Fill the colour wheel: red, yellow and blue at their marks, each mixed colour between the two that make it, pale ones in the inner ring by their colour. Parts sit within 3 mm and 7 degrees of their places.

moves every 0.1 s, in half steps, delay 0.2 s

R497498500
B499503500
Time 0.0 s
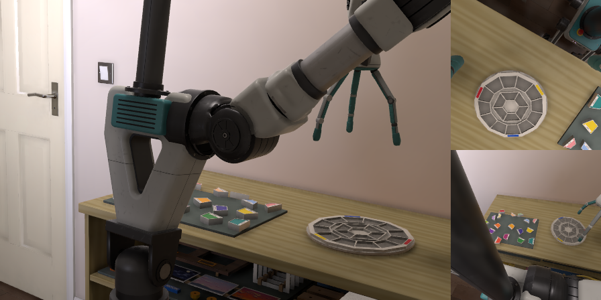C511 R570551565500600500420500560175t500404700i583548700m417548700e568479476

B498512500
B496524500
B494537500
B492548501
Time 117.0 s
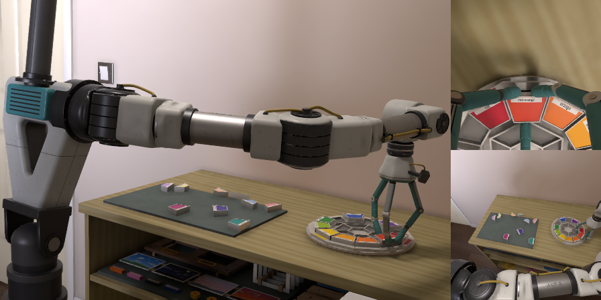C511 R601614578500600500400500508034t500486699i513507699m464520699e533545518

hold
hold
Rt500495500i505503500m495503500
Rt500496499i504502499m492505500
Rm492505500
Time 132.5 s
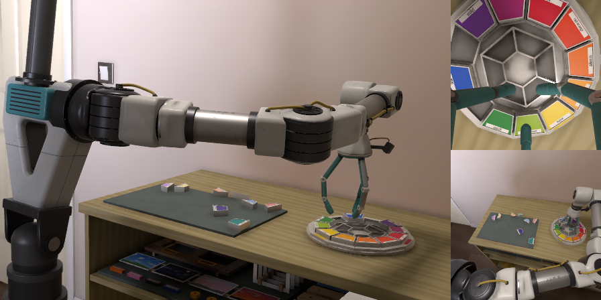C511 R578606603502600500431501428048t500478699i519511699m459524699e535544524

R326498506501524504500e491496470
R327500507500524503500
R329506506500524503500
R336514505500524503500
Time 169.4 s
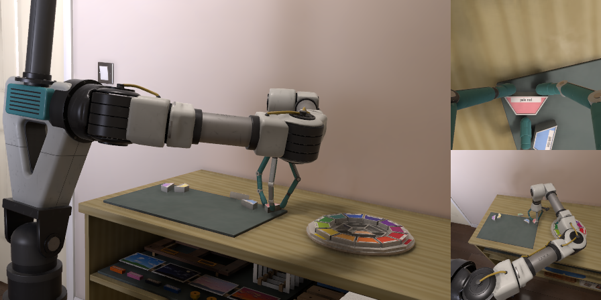C511 R538616647500600500402500480041t500478699i519511699m467519700e537551558

Rt500506500i495497500m507496500
hold
Rt500505500m506497500
hold
Ri499499500m503498500
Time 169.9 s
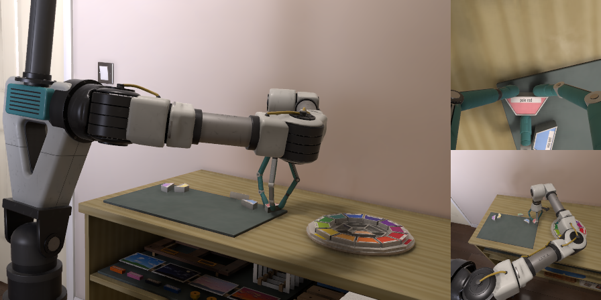C511 R538616646500600500402500480030t500483700i515509699m473515700e537551558

Rt500502500m505497499
Rm506497499
Ri497499500m506496499
Rt500502499m507496498
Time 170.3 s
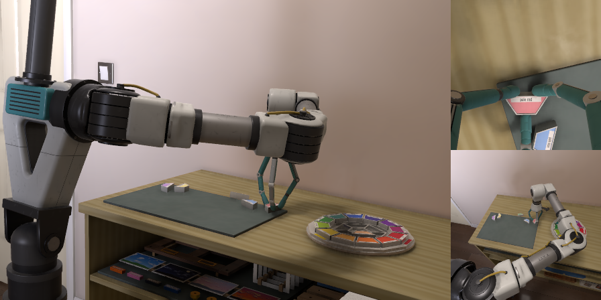C511 R538616646500600500402500480029t500484700i515508700m474515700e537551558

Rt500503499i495500499
Ri494500499m506496498
Rt500503499i494501498m505495498
hold
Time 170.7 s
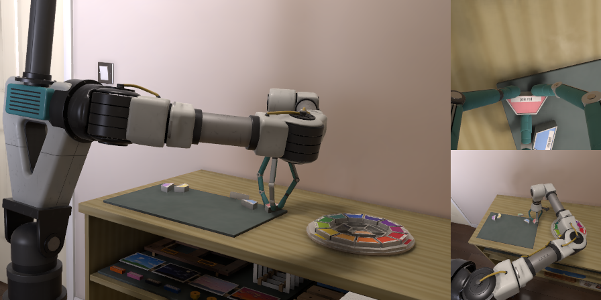C511 R538616647500600500402500480027t500485700i514507700m475515700e537551558

hold
R497478500
R497458500
R502440496
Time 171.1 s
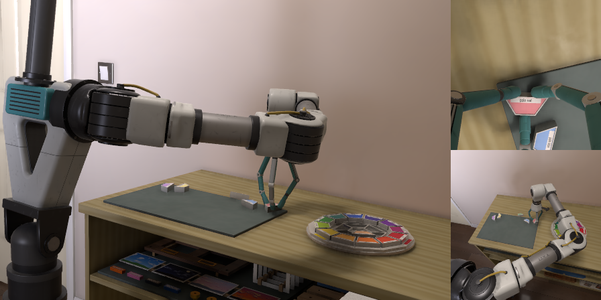C511 R538616646500600500402500480026t500485699i512508699m473514699e537551558

R507440490
R507456490
R504474493
hold
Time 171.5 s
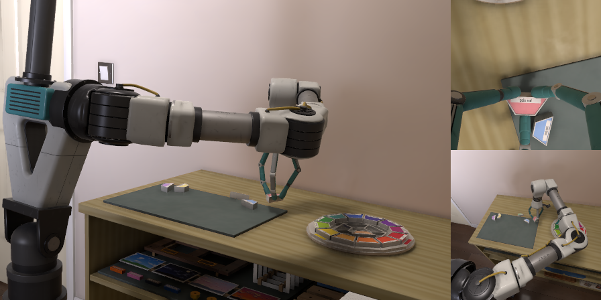C511 R539608646500600500402500480026t500485699i512508699m473514699e537548558

hold
hold
R503498494
R512498486500498500500
R538498467500496500500
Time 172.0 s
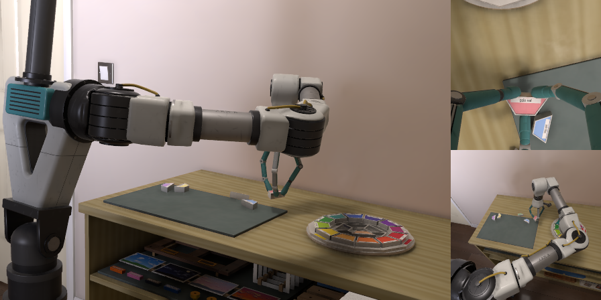C511 R540606645500600500402500480026t500485699i512508699m473514699e537547557

R564496445500492500500
R594496422500486500500
R614498402500482500500
R627498393500482500500e499490421
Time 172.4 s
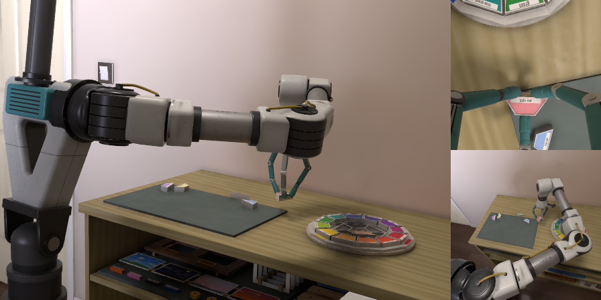C511 R547606639500600500403500477026t500485699i512508699m473514699e537547553

R633498387500482500500e496488426
R634496386501482499500
R634498386500480497500
R631502388500480497500
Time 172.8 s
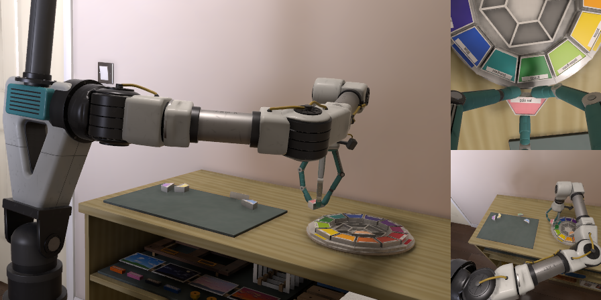C511 R568606622499600500405499467026t500485699i512508699m473514699e537546540

R626506394499480499500
R607510409499484499500
R584512428499488499500
R551510454500492497500
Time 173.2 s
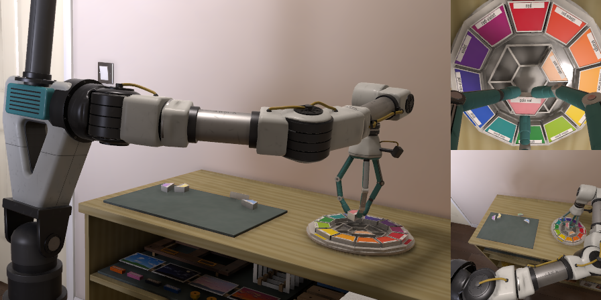C511 R590607604499600500410499457026t500485699i512508699m473514699e537545533

R526506475
R507502490
hold
hold
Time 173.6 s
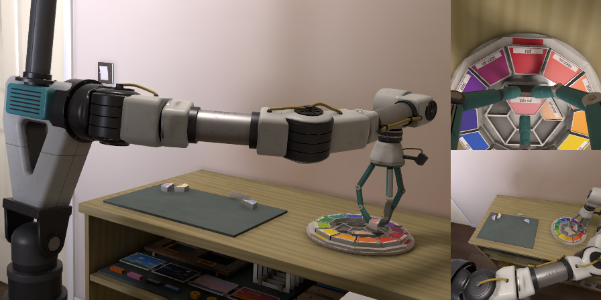C511 R600609596500600500412500453026t500485699i512508699m473514699e536545532

hold
R497504500
R497512500
R497522500
R496526498
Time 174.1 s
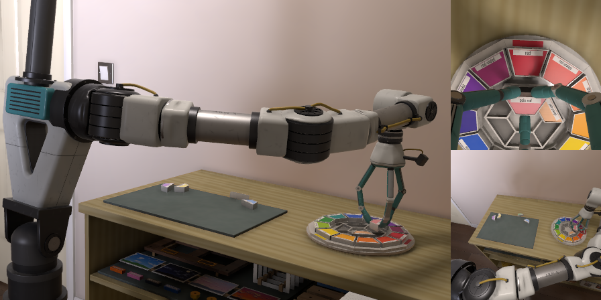C511 R600610596500600500412500453026t500485699i512508699m473514699e536545532

R496524498
R496518498
R497510500
hold
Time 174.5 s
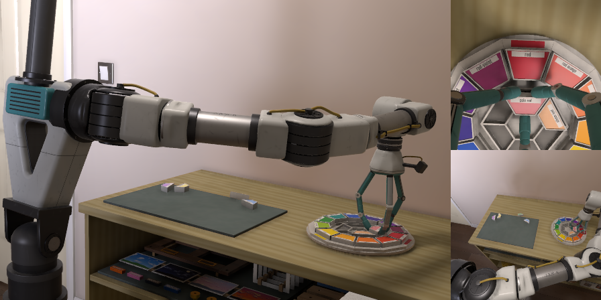C511 R600615596500600500412500453026t500485699i512508699m473514699e536546532

hold
hold
Rt500495500i505503500m493504500
Rt500496499i504502499
Rm493504501
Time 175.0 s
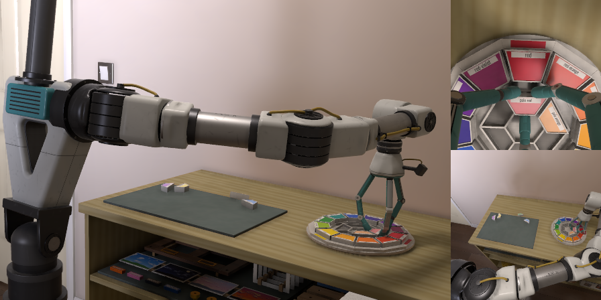C511 R600616596500600500412500453026t500486699i512508699m473514699e536547532

Rt500495500i505502500m496503500
Rt500496501i504501501m500501500
hold
hold
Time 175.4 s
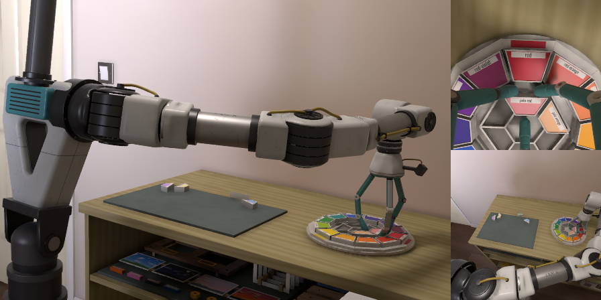C511 R600616596500600500412500453039t500481698i517510698m466518700e536547532

Rm501500500
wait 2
R496490498
R494480500
R490468504500498500500
R480458511
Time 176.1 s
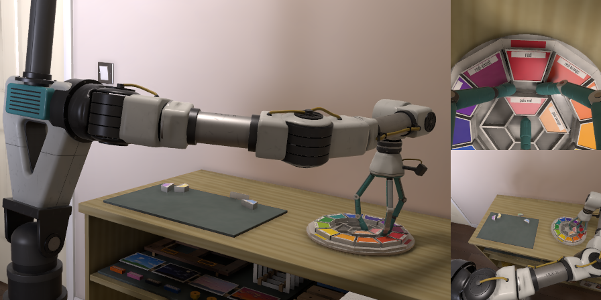C511 R600616596500600500412500453042t500478699i519511699m467519700e536547532

R457456527
R430456545500496500500
R402466566500496500500
R379478579500494500500
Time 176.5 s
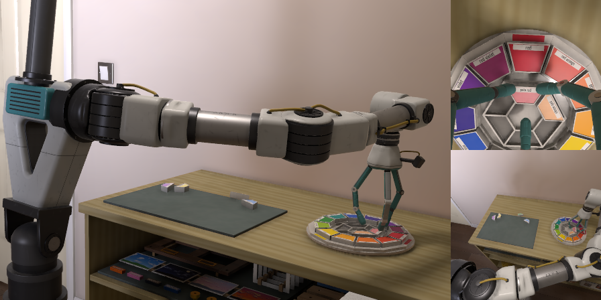C511 R597610598500600500412500452042t500478699i519511699m467519700e536545531

R366488589500492500500e504502518
R361494592e505502528
R359496593499492501500e505502540
R359498593500492503500
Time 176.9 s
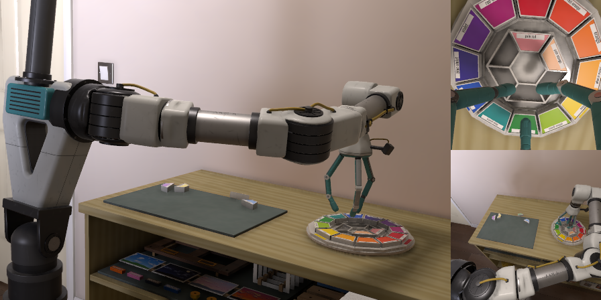C511 R580606610501600500414501449042t500478699i519511699m467519700e536545532

R359496593500492503500
R359498593501492501500
R361498594
R361498594500494500500
